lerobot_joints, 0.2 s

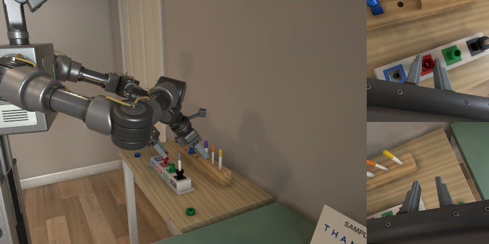R joints 70 36 -68 101 -80 -43 -41, 634 -237 172, 58 3 -82, 5 -100 0, 29. L joints 69 10 -89 101 -73 -53 -30, 539 1 89, 55 -19 -82, -33 -94 0, 22. Torso joints 785. Base. Camera 325 -1184 582, 23 93 -28, 97 -25 -2
{"right_j1.pos": 69.9, "right_j2.pos": 36.1, "right_j3.pos": -68.0, "right_j4.pos": 101.0, "right_j5.pos": -80.1, "right_j6.pos": -43.3, "right_j7.pos": -40.5, "right_grip.pos": 27, "left_j1.pos": 69.0, "left_j2.pos": 10.3, "left_j3.pos": -89.1, "left_j4.pos": 100.7, "left_j5.pos": -72.9, "left_j6.pos": -53.4, "left_j7.pos": -30.2, "left_grip.pos": 20, "t1.pos": 784.7, "forward.pos": 0.0, "left.pos": 0.0, "turn_left.pos": 0.0}

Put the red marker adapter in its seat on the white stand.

{"right_j1.pos": 69.9, "right_j2.pos": 36.1, "right_j3.pos": -68.0, "right_j4.pos": 101.1, "right_j5.pos": -80.0, "right_j6.pos": -43.3, "right_j7.pos": -40.6, "right_grip.pos": 27, "left_j1.pos": 67.5, "left_j2.pos": 10.8, "left_j3.pos": -90.1, "left_j4.pos": 99.4, "left_j5.pos": -68.7, "left_j6.pos": -54.4, "left_j7.pos": -34.2, "left_grip.pos": 16, "t1.pos": 784.7, "forward.pos": 0.1, "left.pos": 0.0, "turn_left.pos": 0.0}
